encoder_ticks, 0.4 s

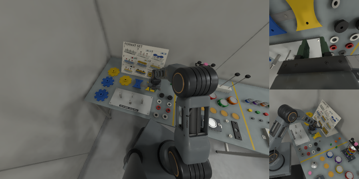R joints -39 40 101 1 39 22, 421 296 939, -1 0 -100, 29 -96 0, 35. Torso joints 588. Base. Camera -3 204 1600, 43 28 -86, 55 -84 0
1602,2507,3197,2057,2495,2296,35,588,0,0,2048

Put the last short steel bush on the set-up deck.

1710,2584,3078,2051,2536,2193,35,588,0,0,2048
